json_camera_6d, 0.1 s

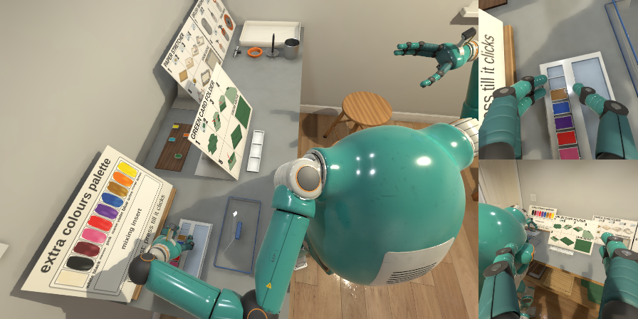R 530 -287 685, -97 23 6, -18 -88 43, 126, tips 0 -75 146, 12 74 147, -12 74 147. L -206 266 799, 15 -5 99, 92 38 -13, 40, tips 0 31 145, 12 -24 146, -12 -26 146. Base. Camera 847, -7 -53 -84
{"right": {"position": [0.530, -0.287, 0.685], "rotation": [-0.151, -0.408, -0.900, -0.181, -0.884, 0.431], "gripper": 0.126, "thumb": [0.000, -0.075, 0.146], "index": [0.012, 0.074, 0.147], "middle": [-0.012, 0.074, 0.147]}, "left": {"position": [-0.206, 0.266, 0.799], "rotation": [0.365, -0.926, -0.100, 0.918, 0.376, -0.126], "gripper": 0.040, "thumb": [0.000, 0.031, 0.145], "index": [0.012, -0.024, 0.146], "middle": [-0.012, -0.026, 0.146]}, "base": [0.000, 0.000, 0.000]}

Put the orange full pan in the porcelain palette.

{"right": {"position": [0.530, -0.287, 0.685], "rotation": [-0.151, -0.408, -0.900, -0.181, -0.884, 0.431], "gripper": 0.126, "thumb": [0.000, -0.075, 0.146], "index": [0.012, 0.074, 0.147], "middle": [-0.012, 0.074, 0.147]}, "left": {"position": [-0.206, 0.234, 0.797], "rotation": [0.363, -0.926, -0.108, 0.919, 0.375, -0.125], "gripper": 0.037, "thumb": [0.000, 0.027, 0.145], "index": [0.012, -0.026, 0.146], "middle": [-0.012, -0.027, 0.146]}, "base": [0.000, 0.000, 0.000]}
